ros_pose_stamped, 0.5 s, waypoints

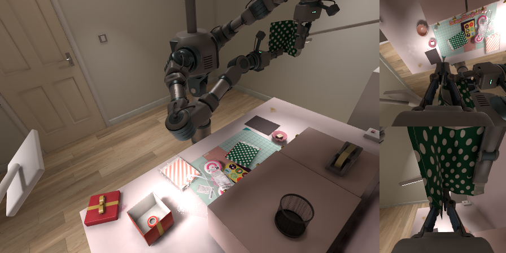R 431 -60 553, 52 85 4, 85 -52 0, 2. L 504 -87 593, 0 0 -100, -68 -73 0, 2. Base. Camera 529 -957 817, -44 67 -60, 87 49 -9
right_pose: {position: {x: 0.4315, y: -0.0596, z: 0.5533}, orientation: {x: -0.606, y: -0.339, z: -0.626, w: 0.354}}
right_gripper: {position: 0.0016}
left_pose: {position: {x: 0.5038, y: -0.0866, z: 0.5927}, orientation: {x: -0.931, y: 0.366, z: 0.001, w: 0.001}}
left_gripper: {position: 0.0016}
base: {forward: 0.0000, left: 0.0000, turn_left: 0.000}

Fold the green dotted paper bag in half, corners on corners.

right_pose: {position: {x: 0.4219, y: -0.0717, z: 0.5315}, orientation: {x: -0.606, y: -0.339, z: -0.626, w: 0.355}}
right_gripper: {position: 0.0498}
left_pose: {position: {x: 0.5044, y: -0.0862, z: 0.5923}, orientation: {x: -0.952, y: 0.306, z: -0.001, w: -0.001}}
left_gripper: {position: 0.0000}
base: {forward: -0.0001, left: 0.0001, turn_left: 0.000}
